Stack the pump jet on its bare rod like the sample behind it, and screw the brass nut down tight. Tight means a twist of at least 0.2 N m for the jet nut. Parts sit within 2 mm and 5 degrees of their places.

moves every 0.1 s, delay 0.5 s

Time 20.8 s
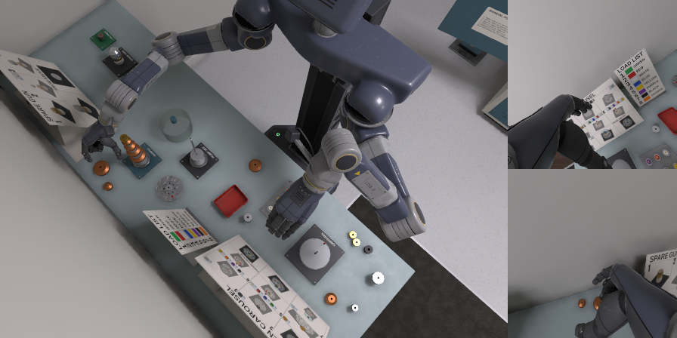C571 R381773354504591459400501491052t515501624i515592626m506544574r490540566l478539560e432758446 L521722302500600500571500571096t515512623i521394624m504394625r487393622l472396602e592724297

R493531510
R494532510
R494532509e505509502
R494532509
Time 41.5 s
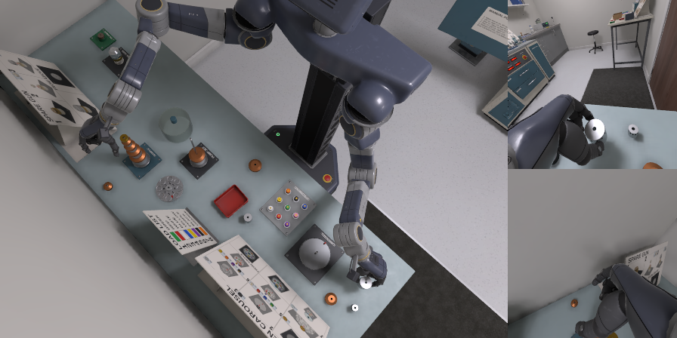C571 R388756354496594465401500511048t515504625i515589626m506543574r490541566l479539559e428720446 L584805262489592463404500529019t514478624i517432625m506456566r490459558l479460553e595800348

L453483506499518500500e493492482
L454483512500517500500e491492483
L456484516500517501500e490492484
L457484520500516501500e489493486
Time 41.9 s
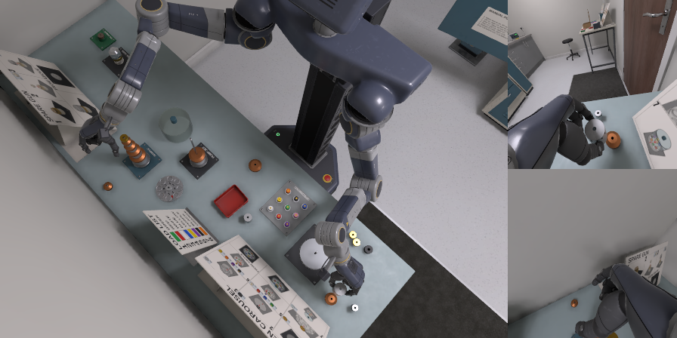C571 R388756354496594465401500511048t515504625i515589626m506543574r490541566l479539559e428720446 L562799258480592467415500552019t515478624i516432625m506456564r490459557l479460552e594796337

L458485524500516500500e486493486
L459485526500516500500e485493487
L461485527500516501500e484493487
L461484528500516501500e482491486
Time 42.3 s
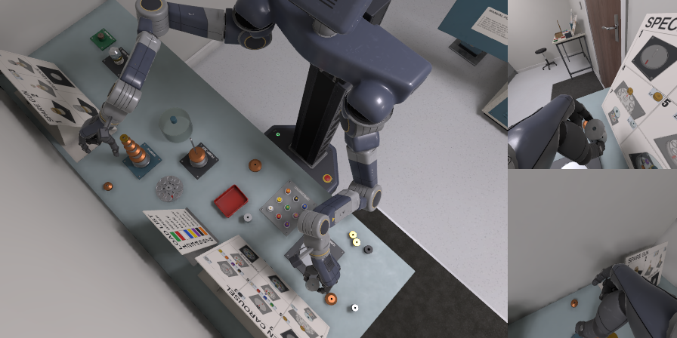C571 R388756354496594465401500511048t515504625i515589626m506543574r490541566l479539559e428720447 L541792263472592473431501573020t516478624i515432625m506455563r490458556l478459551e590792330

L461485528500515500500e480490485
L460485527500515500500e477488486
L460485527501516500500e476488487
L461485528501516501500e475487488
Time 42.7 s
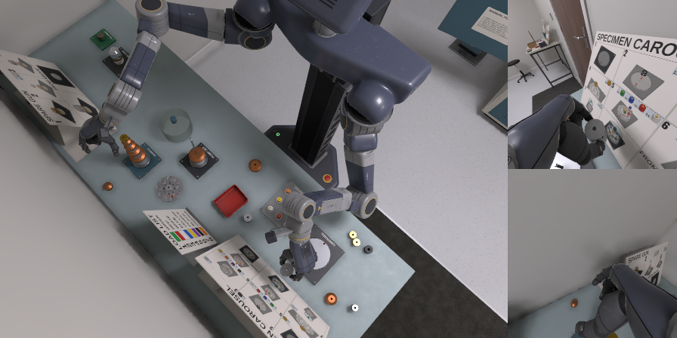C571 R388756354496594465401500511048t515504625i515589626m506543574r490541566l479539559e428720447 L522785274466592480451501587020t516478624i515432625m506455563r490458556l478459551e584789324

L461485528500516501500
L461485527500516501500t501477494r500499499l500499500
L460485527500516500500
L460485527500516500500e471483494
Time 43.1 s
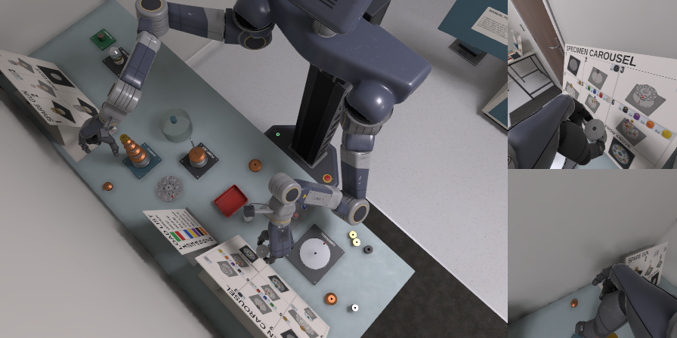C571 R388756354496594465401500511048t515504625i515589626m506543574r490541566l479539559e428720447 L504779287463592489473501596020t516478624i515432625m506455563r490458556l478459551e574784318

L461485528500515501500e472482495
L462485529500516501500
L462485530500517501500
L465487534500517500500
